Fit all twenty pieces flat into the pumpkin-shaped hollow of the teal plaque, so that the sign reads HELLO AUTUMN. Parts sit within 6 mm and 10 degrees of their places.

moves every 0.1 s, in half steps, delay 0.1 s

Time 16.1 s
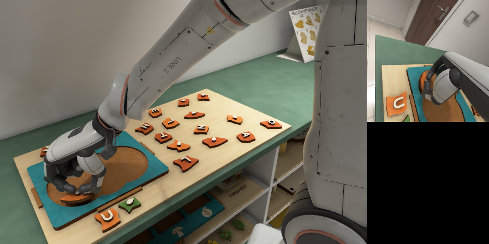C530 R433617368491600501401491508000t524552655i526578657m509564589r486561580l469559572e541495323

Rm500499504r500498503l501499503
Rr500499503l501499503
R502498500500498500500t501503499m500499502r500499502
R502500502
hold
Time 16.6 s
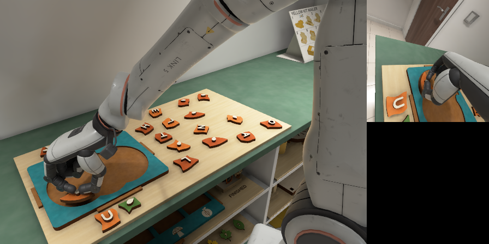C530 R433617368491600501401491507000t524551655i526578657m509562593r486559584l469558576e541495323

hold
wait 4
R502500500500498500500
R502502502500494502500
R499504504500492502500
R500508502m500501501l501500501
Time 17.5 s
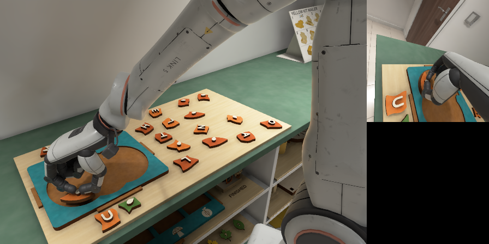C530 R433618369490600501401490504000t524551655i526578657m509562594r486559584l469558576e539495324

R502510500
R502510498
R502508498
R501506496
R503504496
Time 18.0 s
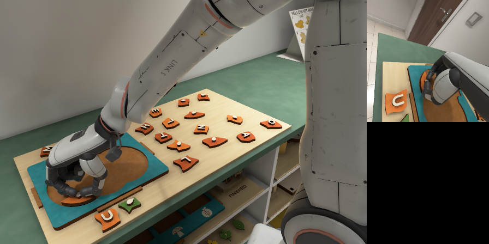C530 R432621369490600500401490503000t524551655i526578657m509563594r486559584l470558576e538496325

R502502498
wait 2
Ri500498499
Rt500501500i500499500
Rt500499500i500501500
Rt500498500
Rt500497500i500502500
Ri499505500m500500503r500499503l500499502
Rt500499500m500501505r500498507
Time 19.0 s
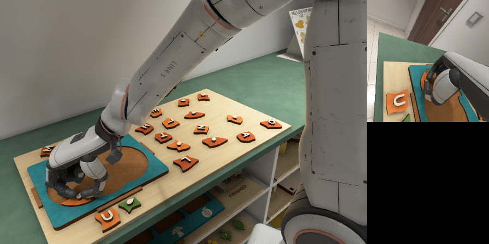C530 R433621369490599501401490503001t524549655i526580657m509563595r486559584l470558576e538496325

Rt500501500m499502505l500499502
Rm499500503r500499505l500500502
Rm500500503r500500503l500500502
Ri500499499m500500503l500500502
Rm500500503r500500501l500500502
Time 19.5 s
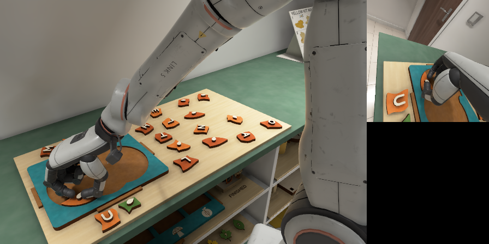C530 R433621368490599501401490503003t524550655i525584657m509563602r486557593l469557581e538496325

Rl501500502
R502496500t500498500i500501500m500499502r500500501l501500502
R502490500m500499502
R502480500i500501500l500499502
R505470507500502500500m500500501
R509466518498506498500
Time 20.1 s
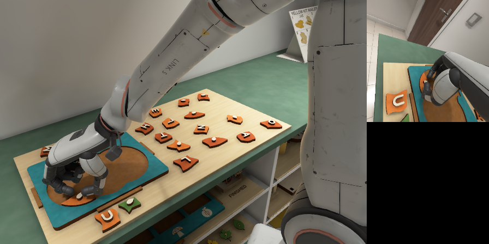C530 R433619369490599501401490503004t524548655i525585657m509562605r486557594l470556584e539496324

R516468542498514489500
R526476564499520484500
R529486577499522477500
R531496580495524473500
R534500593495528474500
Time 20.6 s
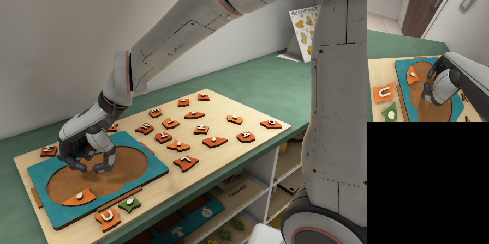C530 R440613385506600498402506521005t524548655i525586657m509562605r486557594l469556584e539496326

R545498609497532483500
R555498620500534492500
R560500625501538496500
R560500625502538498500
R559500622504538499500
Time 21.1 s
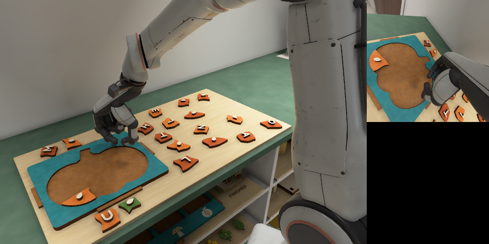C530 R454613417512599491415515551005t524548655i525586657m509562605r486557594l469556584e535498337

R559498622504538499500
R561498623502538498500
R561500621502536498500
R563500621505536497500
R563500621505538497500
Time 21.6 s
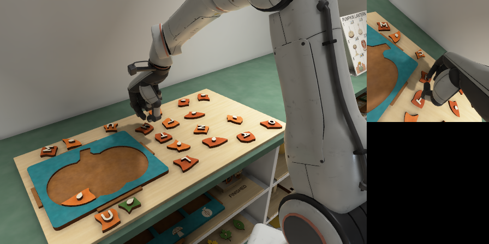C530 R470613450509599487438515577005t524548655i525586657m509562605r486557594l469556584e533504351

R562498623504538499500
R563500621504538501500
R565498620508538502500
R563502613518538504500
R559510602531536506500
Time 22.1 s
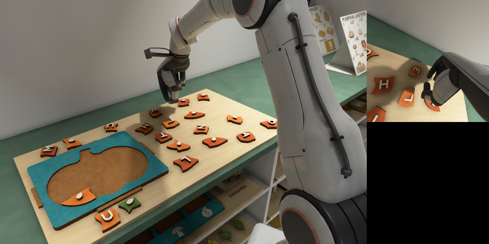C530 R487613483502599489470511595005t524548655i525586657m509562605r486557594l469556584e534513367

R552518586536530505500
R539526567528522504500
R525530546518516502500
R514528523
R505518507504504499500
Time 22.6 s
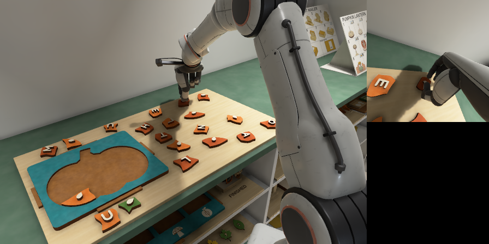C530 R496619500498600508488492599005t524548655i525586657m509562605r486557594l469556584e535516371

hold
R500500498
hold
hold
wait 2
R499496496
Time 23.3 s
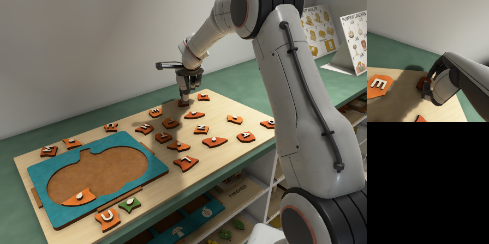C530 R496621501499600509489491599005t524548655i525586657m509562605r486557594l469556584e534517372

hold
hold
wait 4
R502502498
R502506498502498502500
R502508498
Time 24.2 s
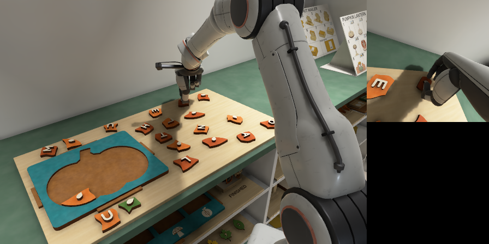C530 R496621501499600509489491599005t524548655i525586657m509562605r486557594l469556584e534517372

R502506498
hold
R501500496
hold
hold
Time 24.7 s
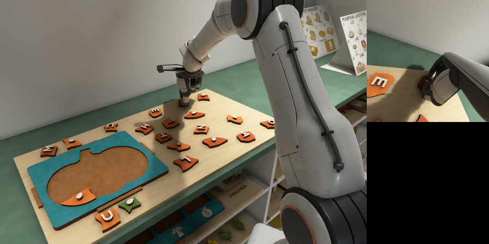C530 R496623501498600509488490599005t524548655i525586657m509562605r486557594l469556584e534518373

Rt500503500i500497500
Rt500505500i500495500
Rt500505500i500495500
Rt500504500i501495500
Rt500503500i501494500
Rt500499499i500499499
Rt500501498i500497497m500500499r500500499l501500499
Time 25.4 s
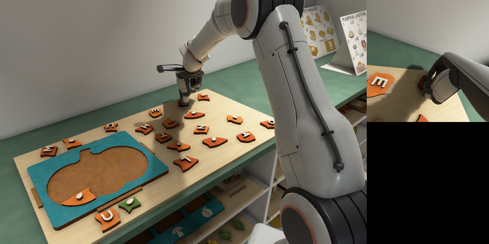C530 R496623501498600510488490599000t524553655i526580658m509562605r486557594l469556584e534518373

R500498498t501504497i501496497m500500496r500500496l501501496
R500494498t501506497i501495497m500500495
R500484498m500500495r500500496l501501496
R501472496i501494497m500500496r500500496l501501497
R498456489500502500500m500500496r500500496l500501497
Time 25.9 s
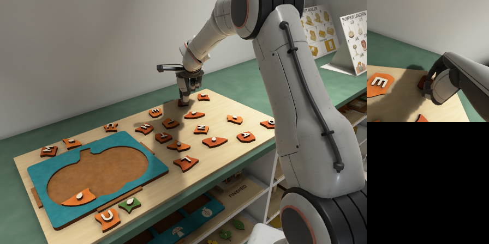C530 R496622501498600509488490599000t525552654i526580657m509562600r486557590l470557580e534517372

R492448478498506500500m500500496r500501496l500501497
R479452451492512498500m500500496r499501496l500501497
R469464424486518499500m500500496r499501496l500501497
R459478400486526499500m500500496r500501496l500501497
R454492388488528498500
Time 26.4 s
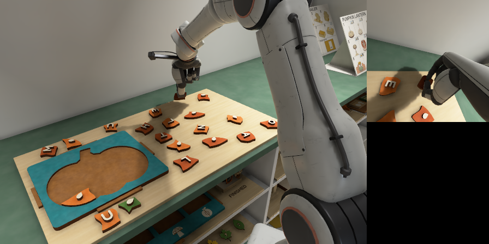C530 R491611488498600503499497600000t525552654i526580657m509562592r486558583l469559574e533509361

R454498386498528498500m500501497r500502498l500500498
R459500392507526497500
R457500389511526496500
R451500380509528496500m500501500r499502499
R448500375505530497500
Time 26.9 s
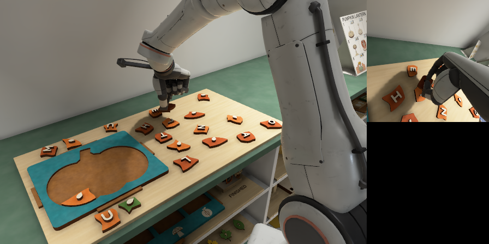C530 R479610458501600508525492596000t525552654i526580657m509563589r486560580l469559572e530502343

R449500373500530498500
R449502373498530498500
R447502371496532497500
R449502373496532499500
R449502373496530499500
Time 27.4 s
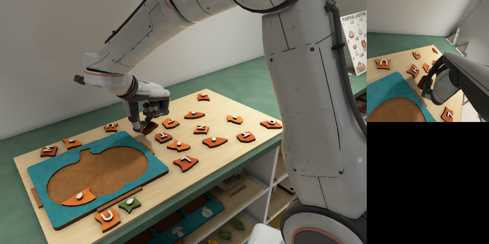C530 R465610424505599510552489585000t525552654i526580657m509564589r486561579l469559572e524501334

R449502373494530499500
R448500375494530501500
R448506375496530501500
R451512380496530499500
R458520397494524499500
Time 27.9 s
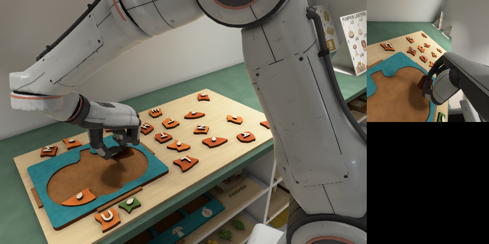C530 R451611390507599509574489567000t525552654i526580657m509564589r486561579l469559572e512504328

R469524424494518501500
R485524456496510501500
R494518480
R501510494498502502500
R502502500
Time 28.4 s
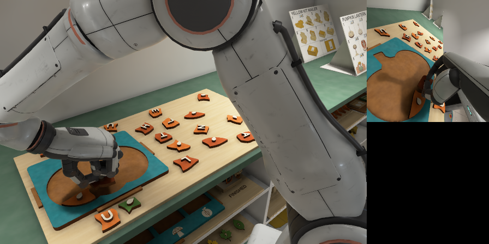C530 R445616376508599506581490558000t525552654i526580657m509564589r486561579l469559572e506508327

R502500500498500500500
hold
R502498500
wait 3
R504500503
hold
